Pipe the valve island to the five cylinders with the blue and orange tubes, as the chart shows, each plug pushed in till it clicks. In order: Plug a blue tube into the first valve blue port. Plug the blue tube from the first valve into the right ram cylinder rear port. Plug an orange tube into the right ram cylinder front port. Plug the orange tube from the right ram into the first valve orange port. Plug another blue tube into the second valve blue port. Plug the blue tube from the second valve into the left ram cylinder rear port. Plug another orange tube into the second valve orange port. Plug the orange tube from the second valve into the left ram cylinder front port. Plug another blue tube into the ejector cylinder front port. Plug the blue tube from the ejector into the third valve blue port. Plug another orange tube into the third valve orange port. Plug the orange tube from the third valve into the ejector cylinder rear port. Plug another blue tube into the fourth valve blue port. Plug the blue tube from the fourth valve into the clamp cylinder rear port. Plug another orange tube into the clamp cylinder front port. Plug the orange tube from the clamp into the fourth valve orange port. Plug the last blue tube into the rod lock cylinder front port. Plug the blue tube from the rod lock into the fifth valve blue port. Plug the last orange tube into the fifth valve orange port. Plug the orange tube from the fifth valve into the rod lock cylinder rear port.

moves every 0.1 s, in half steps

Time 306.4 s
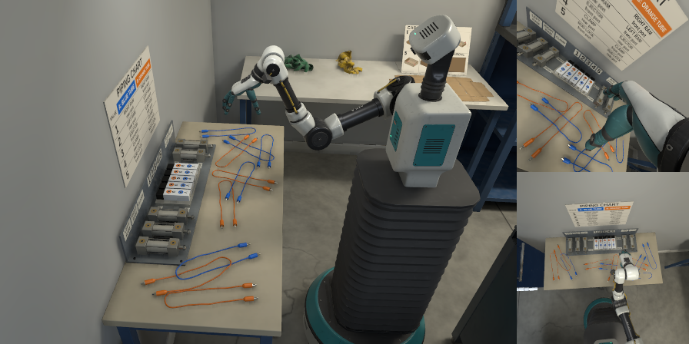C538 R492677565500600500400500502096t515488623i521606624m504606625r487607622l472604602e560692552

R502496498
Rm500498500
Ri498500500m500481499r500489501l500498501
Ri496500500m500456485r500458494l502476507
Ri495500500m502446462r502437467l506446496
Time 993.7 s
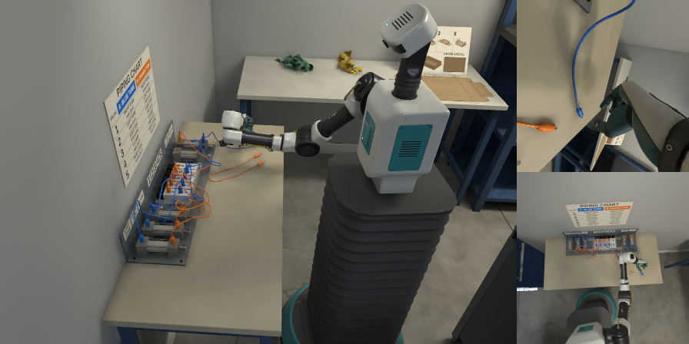C538 R503735617575560528455515588014t515527624i515567625m507543574r490540566l479539560e555710565

R515528492529516511500
R516524500515506504500
R512514503504502502500
hold
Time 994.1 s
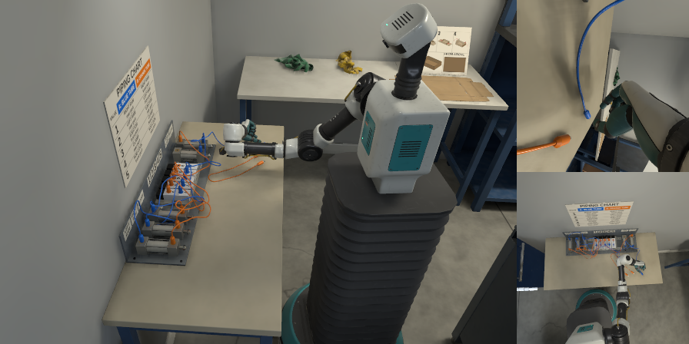C538 R506740616574560531461500592014t515527624i515567625m507543574r490540566l479539560e557712562

hold
hold
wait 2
R504494498
hold
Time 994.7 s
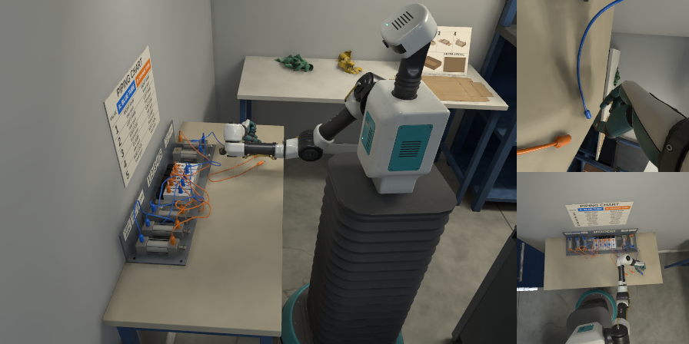C538 R506740616574560531461500592014t515527624i515567625m507543574r490540566l479539560e557712562

hold
hold
R513506505
R523514510502500500500
R527522511
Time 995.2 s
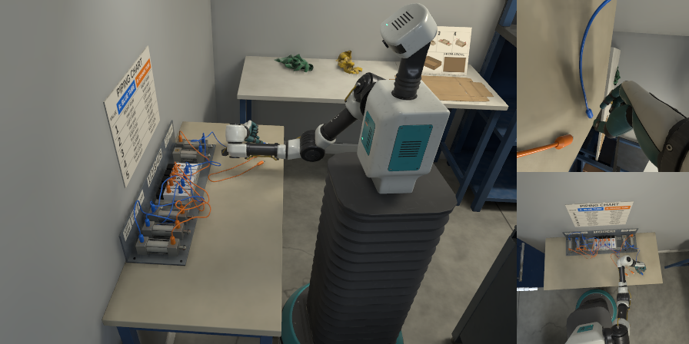C538 R508742618574560531461500592014t515527624i515567625m507543574r490540566l479539560e559713563

R523524510
R519522506
R510518501
R504514498
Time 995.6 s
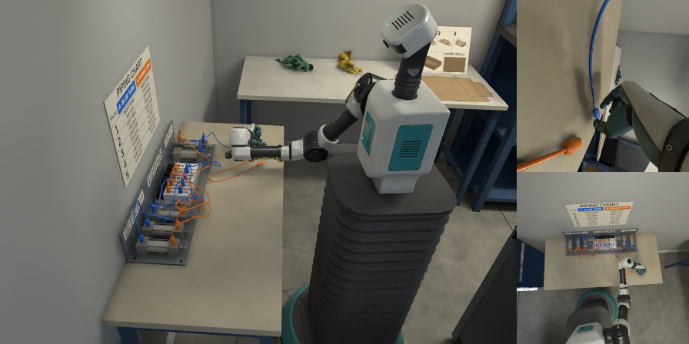C538 R511747619574560531461500592014t515527624i515567625m507543574r490540566l479539560e563714564

R502512498
hold
hold
R502498498
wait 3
R502496498
Rt501504500i500496500
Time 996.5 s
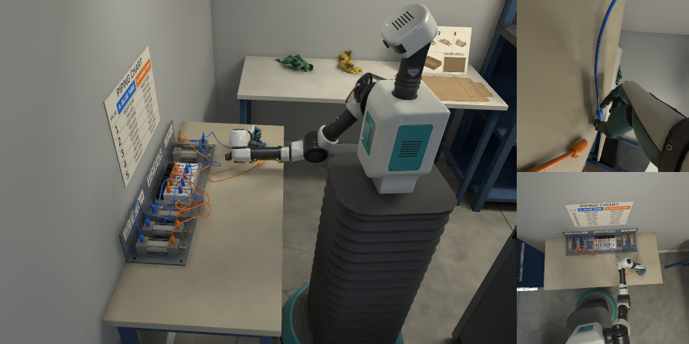C538 R511749619574560531461500592014t515527624i515567625m507543574r490540566l479539560e562714564

R504494498
Rt500504500i500495500
R502496500t500504500i500495500
Ri501495500
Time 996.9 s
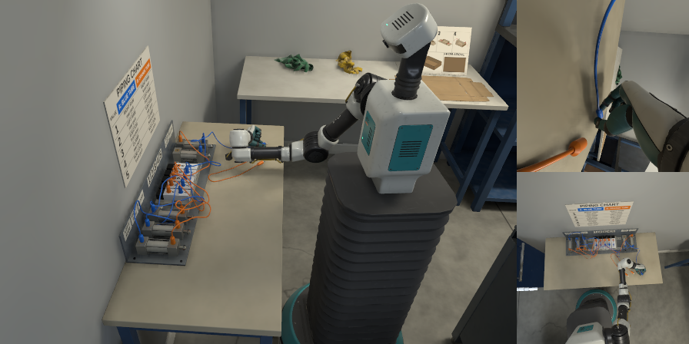C538 R511749619574560531461500592006t515531624i515561625m507543574r490540566l479539560e563715564

Rt500504500i501495500
Rt500502500i501495500
Rt501506498i501493497l500500499
Rt501514495i502486494m500500497r500500497l500500497
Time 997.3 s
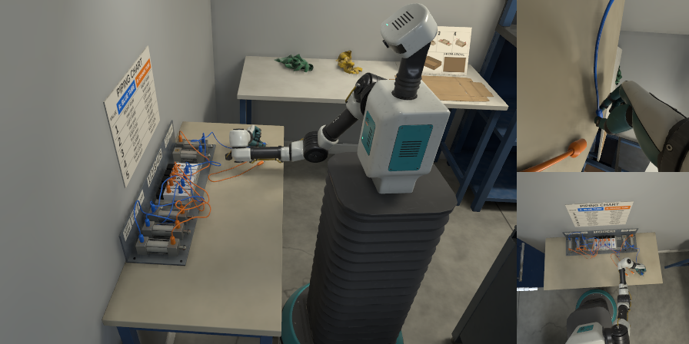C538 R511748619574560531461500592003t515533624i516558626m507544574r490540566l479539560e563715564

Rt502517494i503484493l501500497
Rt501510497i501491497m500500497r500500497
Rm500500497r500500497l501501497
Rm500500497
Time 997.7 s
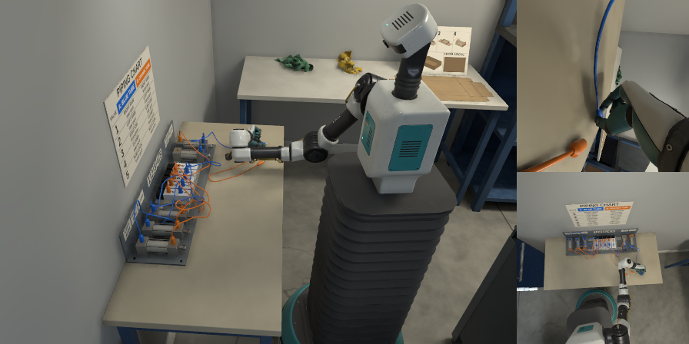C538 R511749619574560531461500592002t515534624i516558625m507544570r491540562l480539556e563715564

R502496498m500500497r500500497l500500498
Rm500500497r499500497l500500498
hold
R502490498498500502500m500500497r500501498l500501498
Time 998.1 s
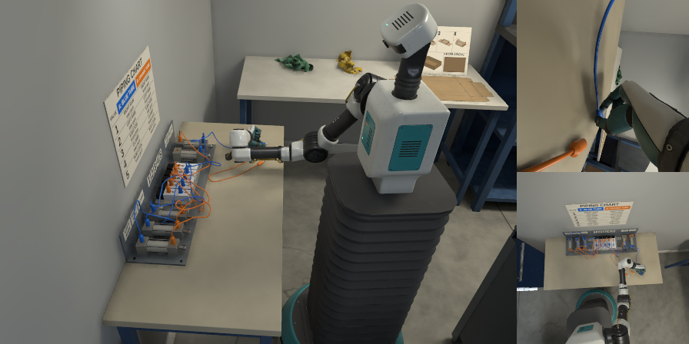C538 R511749619574560531461500592002t515534624i516558625m507544567r490540558l479540553e563715564

R499478494499498506500
R495464491495498513500
R492450483490496521500m500501498r499501499l500501499
R489446477485494530500
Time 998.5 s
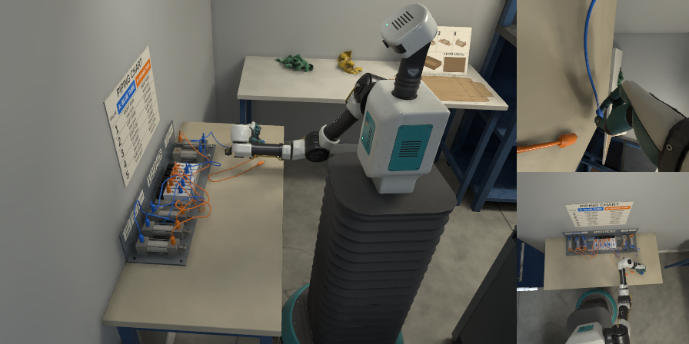C538 R510743617568567530460500592003t515534624i516558625m507544564r490541557l479541552e565715565

R487452471484492534500
R485460470484492536500t502512496i502489496r500502499
R485466470482492536500t501510497i501491497l500501499
R482468468480494538500t501509497
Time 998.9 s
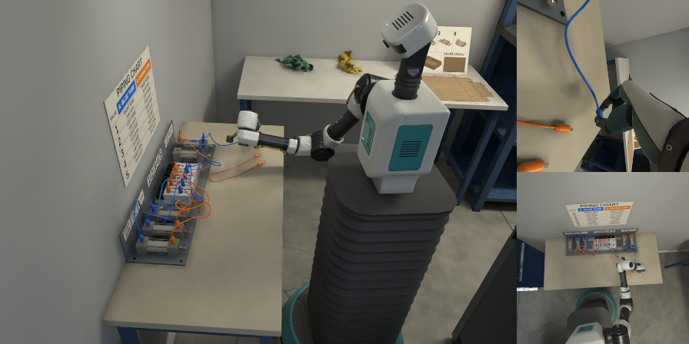C538 R506736611548584524455500589003t515534624i516558625m507545563r490543556l478542551e570716569

R478468466480494536500
R469462459480496536500
R460456450480500536500
R449450443482506536500
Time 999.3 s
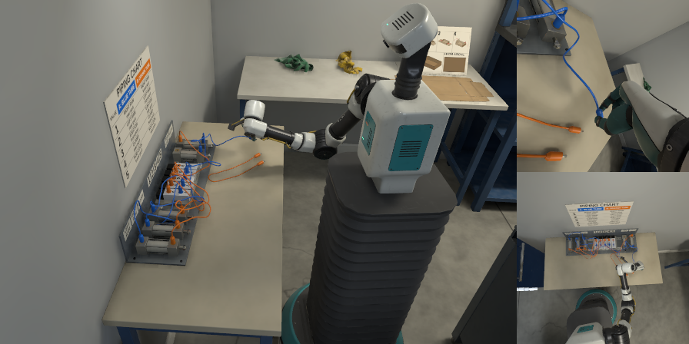C538 R499730603524596513452500588003t515534624i516558625m507545563r490543556l478542550e572716571

R441446438484508534500
R436444435483510532500
R436446435483512530500
R434450435485514532500
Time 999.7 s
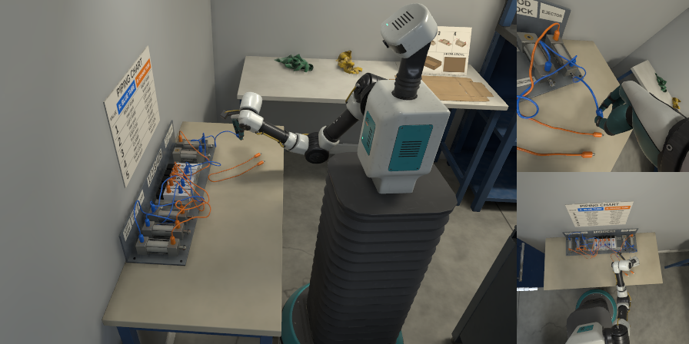C538 R486720591502600501458500591003t515534624i516558625m507545563r490543556l478542550e562715562

R433454437486514534500
R433466441488516536500
R432478447488518536500
R432492451488520536500
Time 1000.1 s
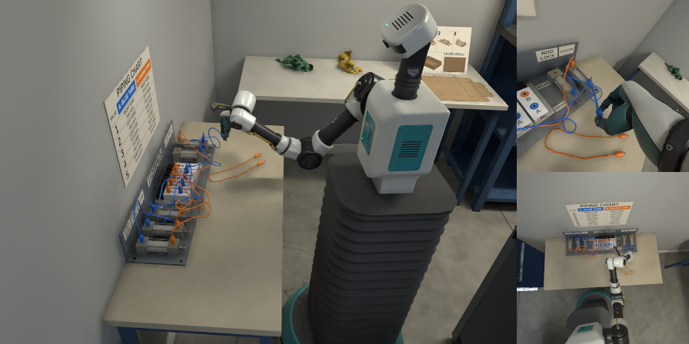C538 R471713579479597493469500595003t515534624i516558625m507545563r490543556l478542550e554713550

R433498455490520537500
R433504457490518537500t502511497i502490496
R429506458492516537500t502513496i502487495
R425516458492512535500t502515495i503485494
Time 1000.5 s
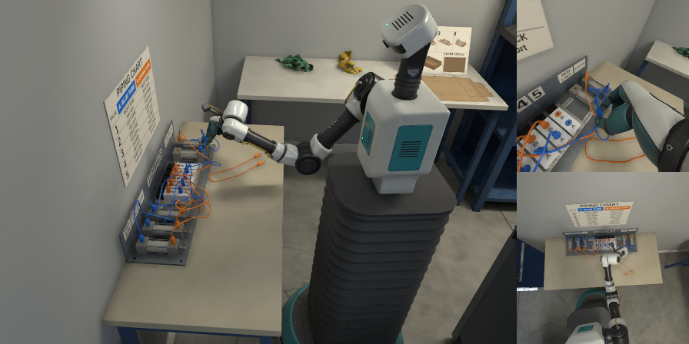C538 R456714570454588491481501598003t516534624i516558625m507545563r490543556l478542550e552712540

R423530462494502533500t502518494i503483493
R434546471497494525500t502520493i503481492
R458558485498490516500t502522492i503479491
R481556492i504479491
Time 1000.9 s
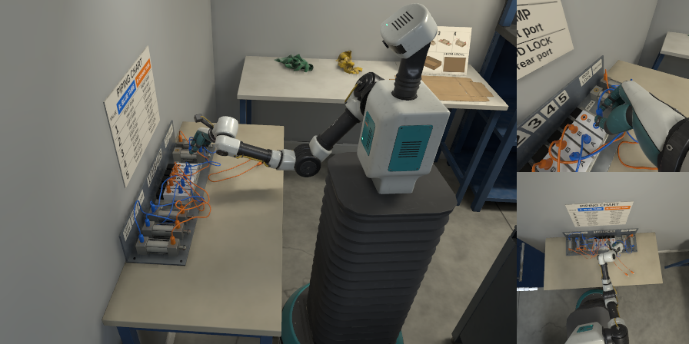C538 R442722564440579487480501598002t516535624i519558625m507545563r490543556l478542550e551711537

R496542498i501478490
R500522498500498502500t505517494i496482492
Rt507510497i498488496
Rt507508498i498491497
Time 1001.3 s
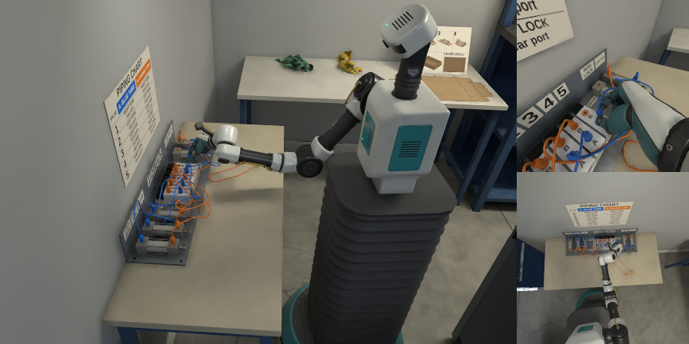C538 R441729564439578486478501598002t514535624i517558625m507545563r490543556l478542550e553712538

hold
hold
Rt500509497
hold
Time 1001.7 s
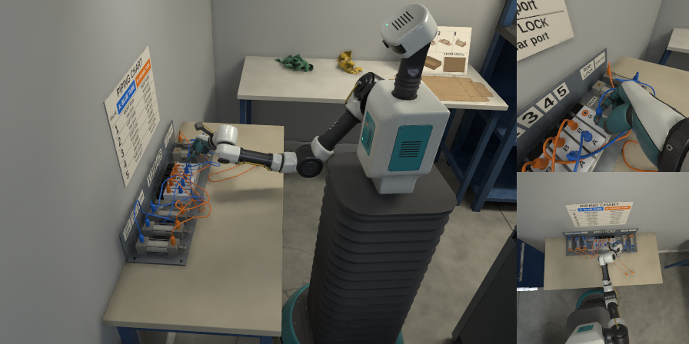C538 R441729564439578486478501598003t518534624i516558625m507545563r490543556l478542550e553712538

R502498498504500500500
R501502494508500503500
R499506490511500507500
R499508488511500507500t499509497
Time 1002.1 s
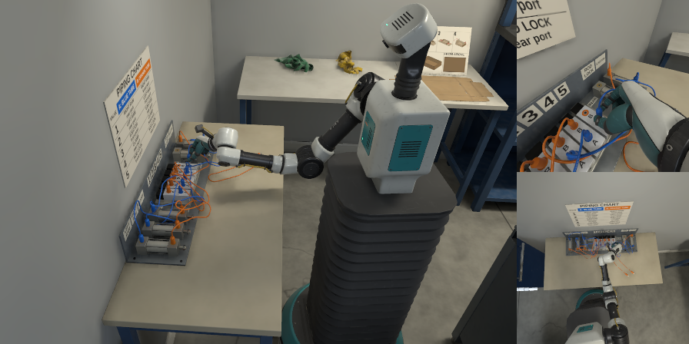C538 R440729564438578489478496597003t518534624i516558625m507545563r490543556l478542550e554713537

R499504492509500505500
R501500494504500504500
hold
hold
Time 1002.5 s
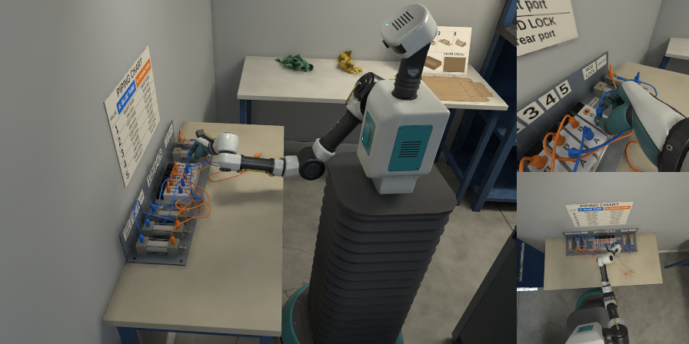C538 R440731563436576492478492597003t517534624i516558625m507545563r490543556l478542550e555713535

hold
hold
R502496498502500498500
R502494498505500493500t499508497
R502496498505500493500
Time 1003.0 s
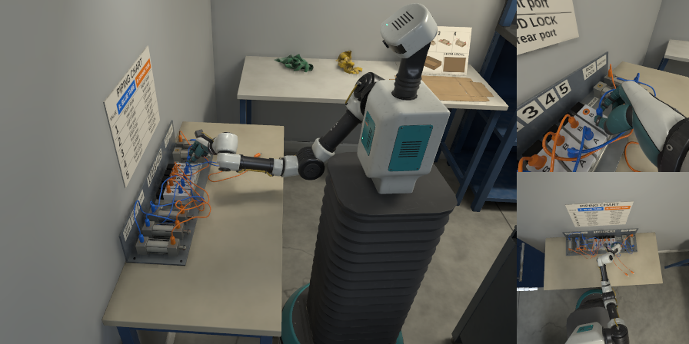C538 R440730563438578494478490597003t516534624i516558625m507545563r490543556l478542550e554713535

R502500498504500496500
R502506498
R502508498
R502508498
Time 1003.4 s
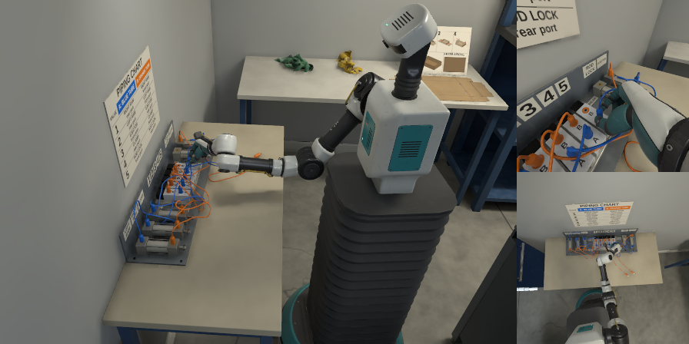C538 R440732563439579494478490597003t516534623i516558625m507545563r490543556l478542550e553713535

R502508498
R502508498
R504510498t500510498i502489496
R502494500t500513496i503485494
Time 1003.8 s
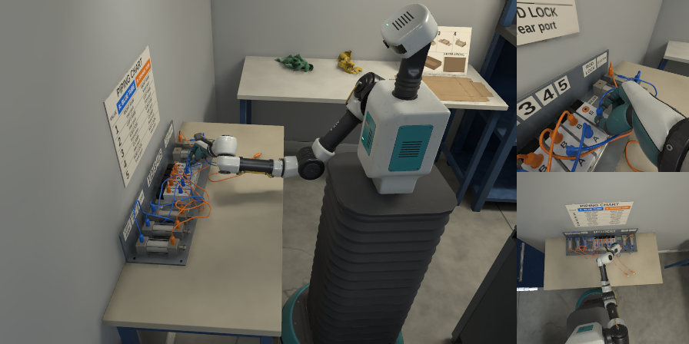C538 R440733563439579494478490597003t516534624i516558625m507545563r490543556l478542550e554713535

hold
hold
hold
R504496498
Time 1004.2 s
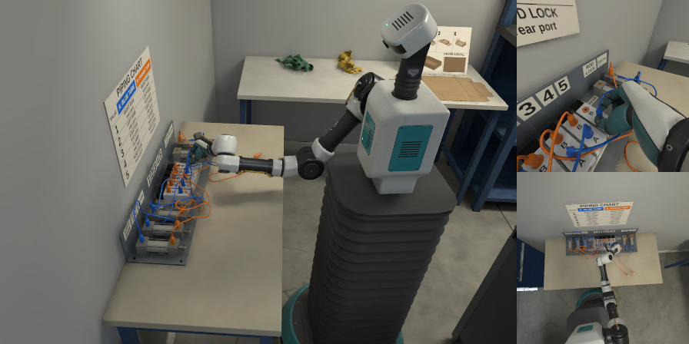C538 R440733563439579494478490597003t516534624i517557625m507545563r490543556l478542550e553713535

hold
Rt500509497i501491497
R502498498
R502500498
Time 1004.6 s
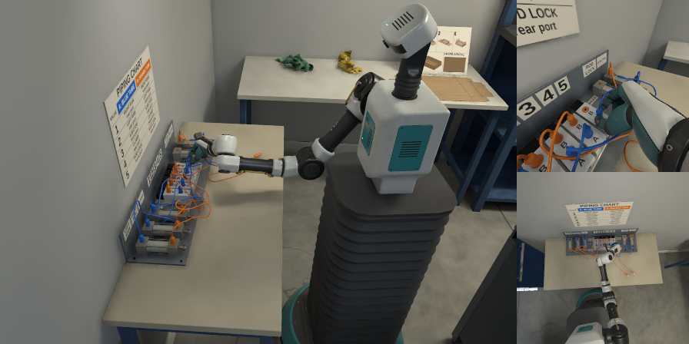C538 R440733563439579494478490597003t516534624i517558625m507545563r490543556l478542550e554713535

hold
R502502500
Rt500512497i501488496
R502504500t501514496i502486495
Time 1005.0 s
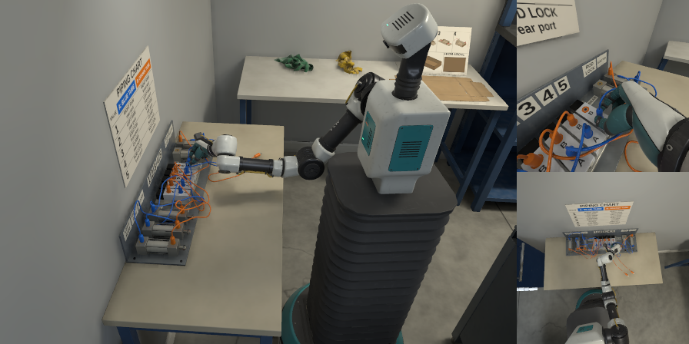C538 R440733563439579494478490597003t516534624i516558625m507545563r490543556l478542550e554713535

R502506498t501516494i503484493
R502508498t501518493i503481492
R502496498500500500500t501521492i503478490
hold
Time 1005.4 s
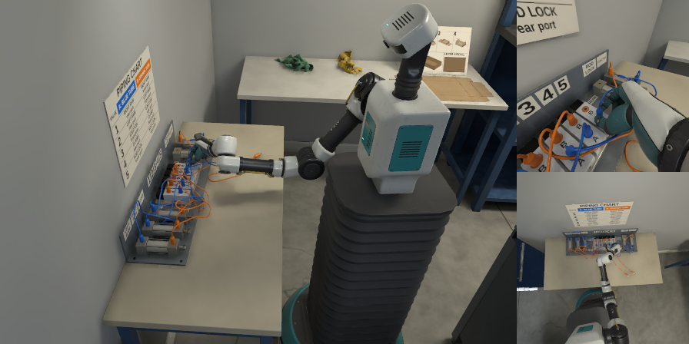C538 R440733563439579494478490597002t516534624i516557625m507545563r490543556l478542550e554713535

hold
hold
hold
hold
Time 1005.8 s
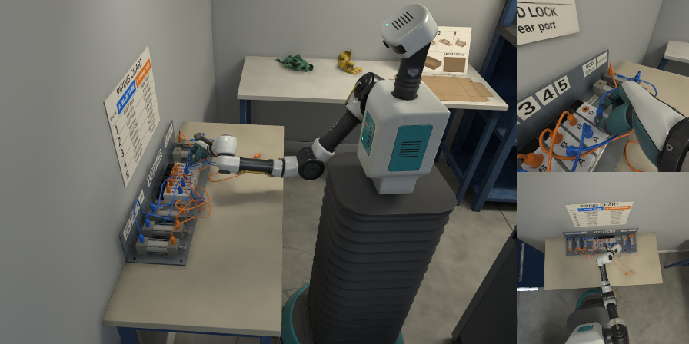C538 R440733563439579494478490597002t516534624i516557625m507545563r490543556l478542550e554713535

R502504498t501520492i504480491
R500510498t501520493i504481492
R502516496500500498500
R502518496t501524490i502476488
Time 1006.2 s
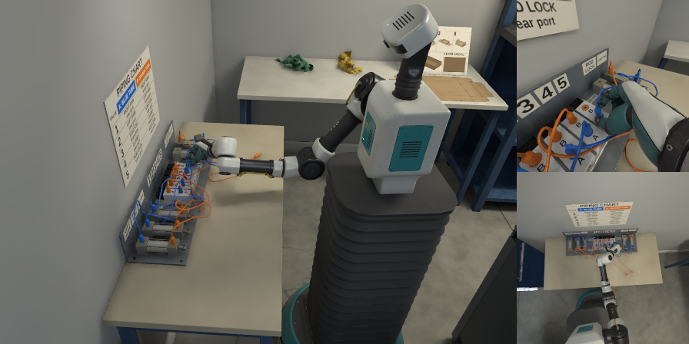C538 R440735562439579494478490597001t516535623i524557625m507545563r490543556l478542550e554713535

R502518496t503527488i498472485
R502524496t504531485i499468481
R502526496t506534482i504464478
Rt507537479i507462475
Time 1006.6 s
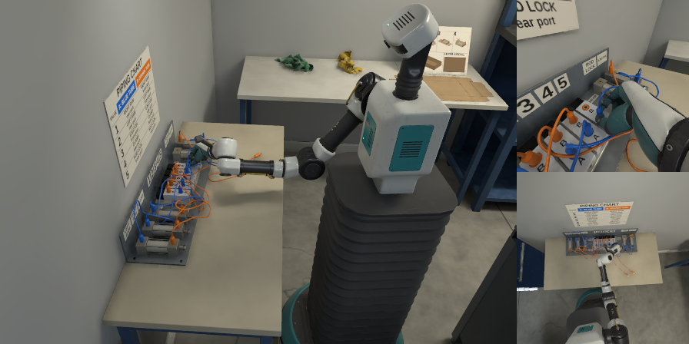C538 R440735562438578494478489597000t515536623i517558625m507545563r490543556l478542550e554713535

hold
Rt507536480
hold
hold
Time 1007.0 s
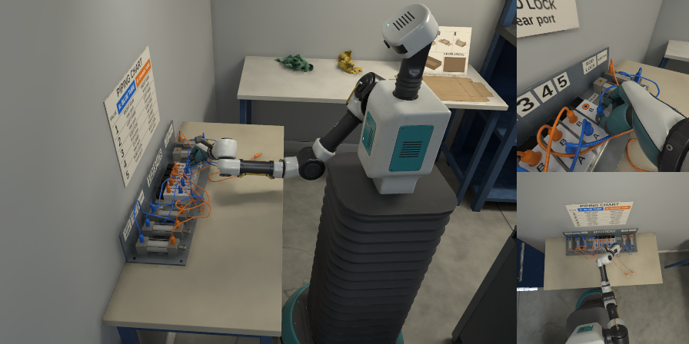C538 R440736562438578494478490597000t516538622i517559625m507545563r490543556l478542550e554713535

R504520496
R503524494
hold
Rt505534482
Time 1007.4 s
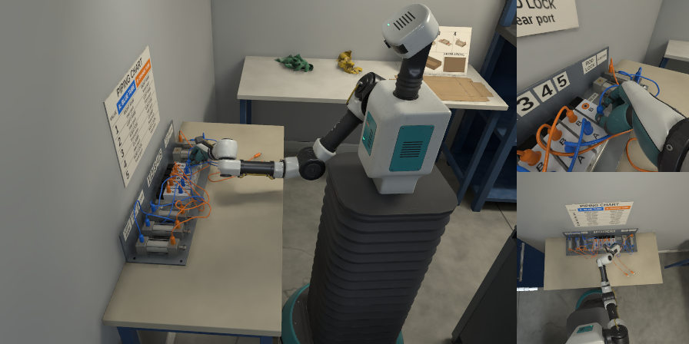C538 R440736562438578494478489597000t517538622i516560625m507545563r490543556l478542550e554713535

hold
Rt504536480i508458475
hold
R502514496
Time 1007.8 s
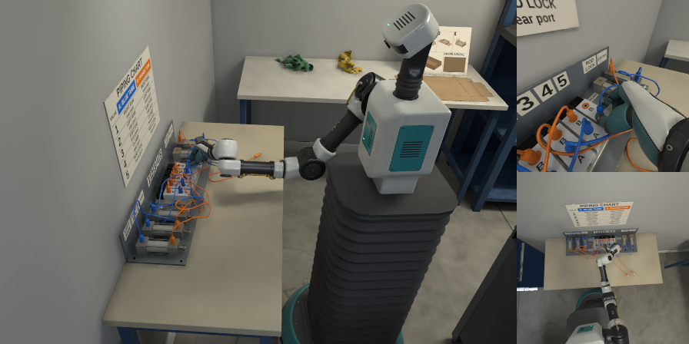C538 R440736562438578494478489597000t517539622i516561626m507545563r490543556l478542550e554713535

R502502500500500498500
R502496502500500500500t503531483i508460477m500500501r500499501l501499501
R502496502t501516494i504476490m500500502r500498503l500500503
R502496500t499498500i500496498m499500506r500499505l501498506
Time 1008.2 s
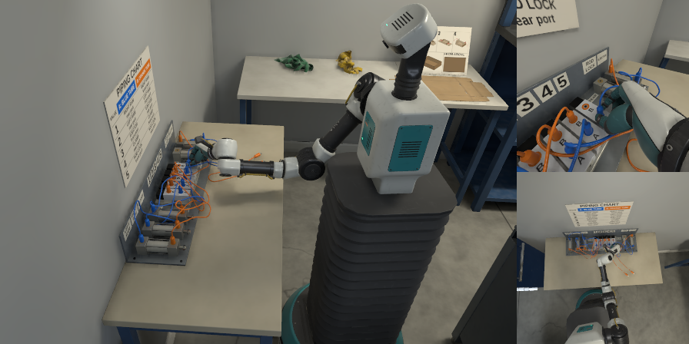C538 R440736562438578494478489597000t516537623i515560625m507545564r490542558l478542553e554713535

Rt499491502i500505500m499499506r500499505
Rt498491502l500499503
Rt498491501i500505500m500500502r500500502l500500502
Rt497491501i499502500m500500502r500500502
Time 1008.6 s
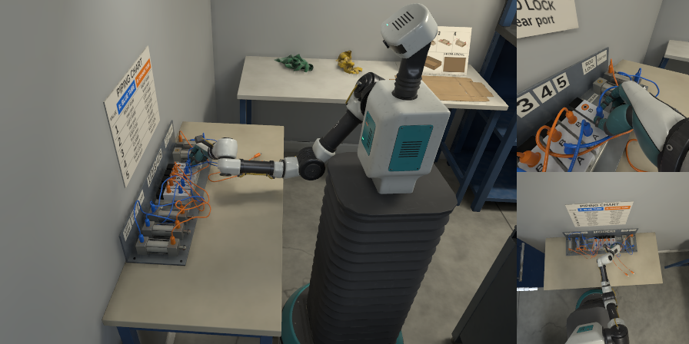C538 R440735562438578494478490597009t517531624i516565625m506544570r490541563l478540557e554713535

Rt497492501i499500500m500500502r500500502l500500502
Rt497493501m500500502r500500502
Ri500499500m500500502
Rt496494501m500500502r500499501l501499501
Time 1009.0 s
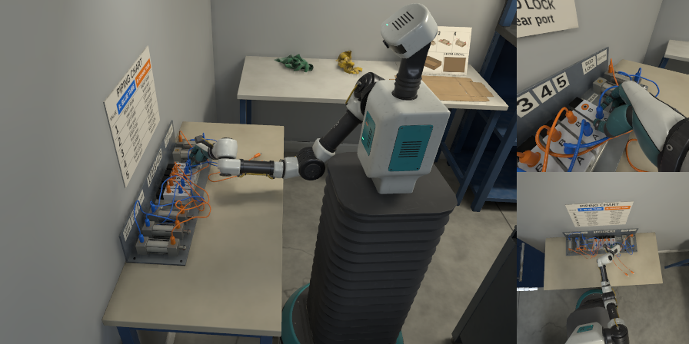C538 R440736563438578494478490597012t515527624i515565625m506544573r490541565l479539559e554713535

Rt498498501m500500502r500499501
hold
R504496498t499496500i500502500
R510486499
R520468500
R536438502
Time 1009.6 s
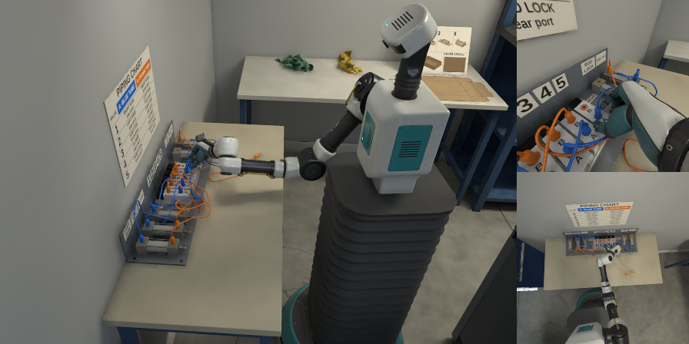C538 R441733563438578494478490597016t514524624i515567625m506544574r490540566l479539560e556714535

R555416506502500498500t501502500
R572412510506494479500t501503500
R582420515511488456500
R584442517515484438500
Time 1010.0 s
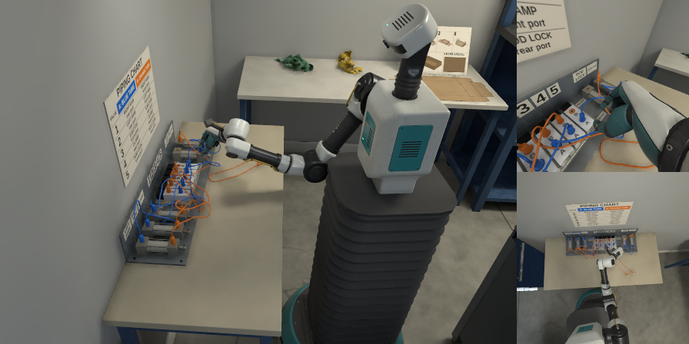C538 R455718565449586495473490596014t515526624i515567625m506544574r490540566l479539560e558715535

R583464519518482430500
R583480519522480425500
R585490519526480427500
R586502517530480428500
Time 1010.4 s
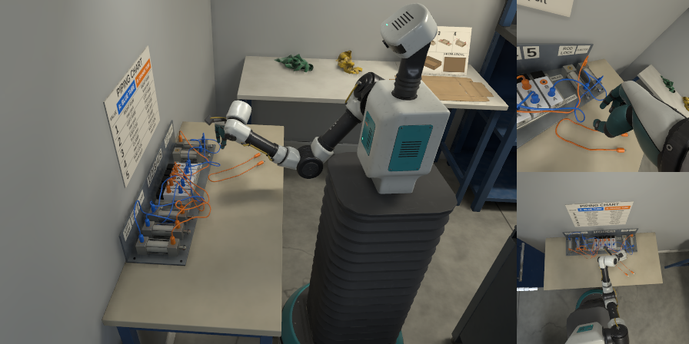C538 R473715569494600505457493590014t515527624i515567625m506544574r490540566l479539560e552712536

R584514515532480430500
R582530515534480430500
R576544514539480431500
R572566512541480435500
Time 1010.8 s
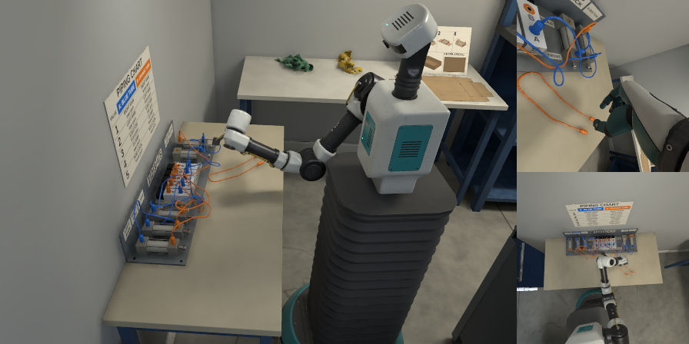C538 R490720573538588530442497582014t515527624i515567625m506544574r490540566l479539560e556714534

R564580513540482441500
R556586514533486454500
R546580515523490469500
R532558515512494485500
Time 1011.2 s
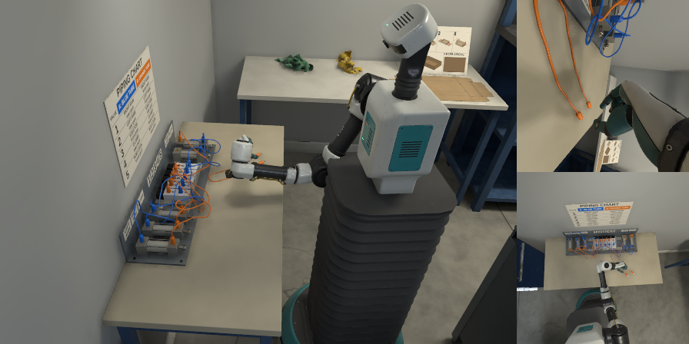C538 R502735577559562552434500575014t515527624i515567625m506544574r490540566l479539560e567720532

R521536512
hold
R504504500
hold
hold
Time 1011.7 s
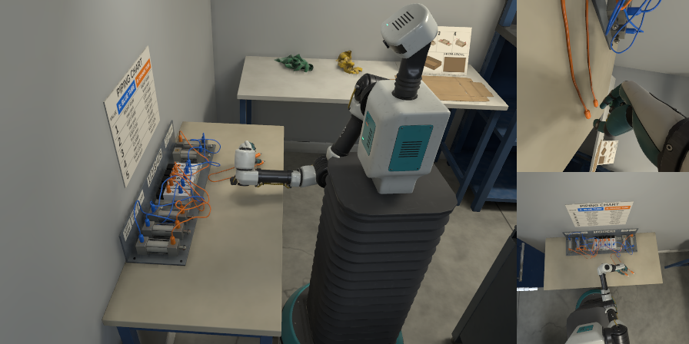C538 R505741579559560554433500574014t515527624i515567625m506544574r490540566l479539560e570721533

hold
R509506505500502502500
R516514514
R522522518
R518524516498500500500
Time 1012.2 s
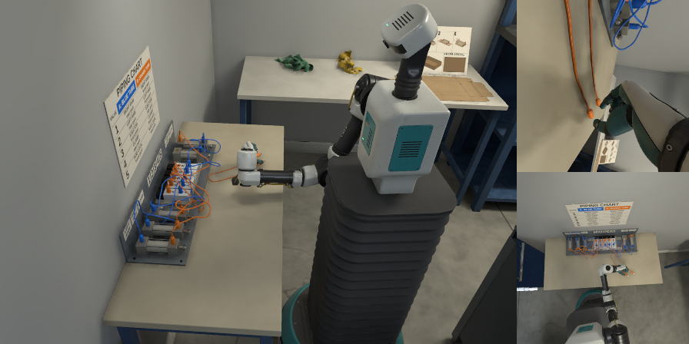C538 R507743581559560553433499575014t515527624i515567625m506544574r490540566l479539560e573722535

R513524509
R506518503
R504516500
R502512498
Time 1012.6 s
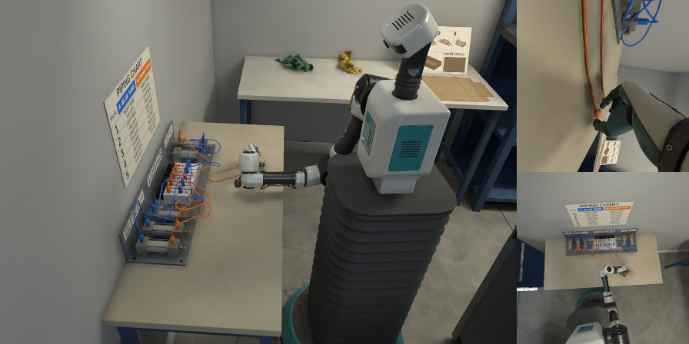C538 R509748583559561553433500575014t515527624i515567625m506544574r490540566l479539560e575723537

R502506498
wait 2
R502498498
R502496498t501505500i500495500
hold
